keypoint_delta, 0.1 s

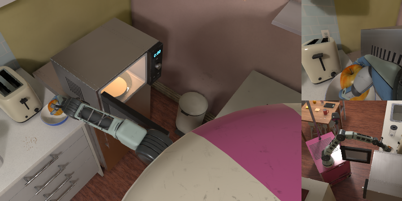R -479 996 718, -72 69 -4, -12 -7 99, 60, tips 13 1 104, 17 71 106, 3 76 105, -11 77 102, -23 75 92. Camera 1117, 1 79 61, 100 -1 0

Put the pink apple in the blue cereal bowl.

R484528496506508519511509490t501513501i500492500m500497500r500498500l500500500
